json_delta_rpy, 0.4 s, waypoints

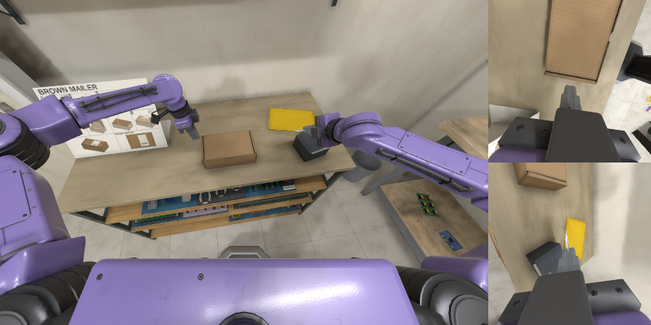R 540 -230 1061, 70 24 -68, 65 20 74, 0. L 565 194 996, 2 -13 -99, -99 -17 0, 0. Base. Head 0 57. Camera 120 0 1495, 54 0 -84, 0 -100 0

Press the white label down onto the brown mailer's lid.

{"right": {"position": {"x": 24.1, "y": 133.9, "z": 1.2}, "rotation": {"roll": -0.1, "pitch": -2.8, "yaw": -4.1}}, "left": {"position": {"x": 16.0, "y": -5.7, "z": -4.2}, "rotation": {"roll": 0.0, "pitch": -0.1, "yaw": 0.0}}, "base": {"forward": -0.2, "left": 0.0, "turn_left": 0.0}, "head": {"pan": 0.1, "tilt": -0.2}}
